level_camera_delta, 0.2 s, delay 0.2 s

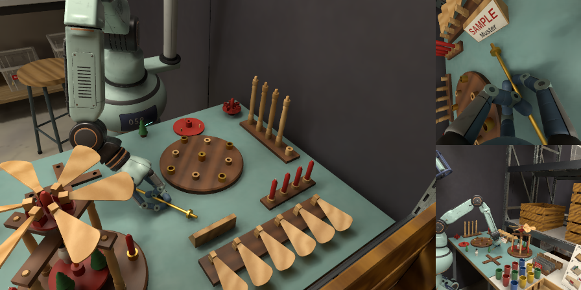R -111 613 535, 69 71 -16, -69 71 14, 17, tips 0 28 99, 9 11 146, -7 1 145. Base. Camera 1432, 2 62 78, 100 -4 0

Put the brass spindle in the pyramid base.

R499502500500500500513t500500500i512505502m490503500 B500500500
